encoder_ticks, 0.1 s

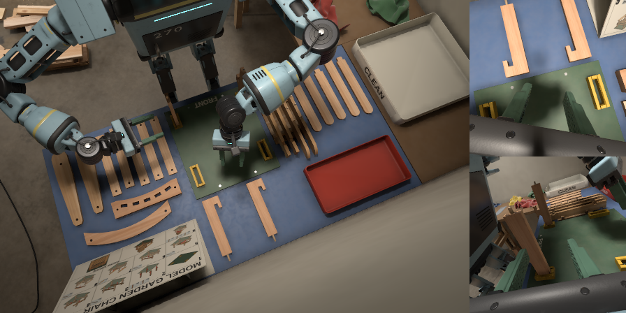R joints 49 73 -50 115 -33 58 -90, 345 -197 167, -14 96 -24, 99 12 -8, 60. L joints 113 16 -105 98 -118 66 65, 539 -4 128, 44 -13 -89, -44 -90 -8, 49. Torso joints 450. Base. Camera 782 -126 1112, -25 13 -96, 38 93 3
2611,2875,1481,3362,1675,2705,1025,60,3337,2228,853,3168,706,2797,2783,49,450,0,0,2048

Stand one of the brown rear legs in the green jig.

2609,2873,1479,3359,1675,2706,1023,60,3287,2212,850,3069,628,2789,2890,49,451,0,0,2048
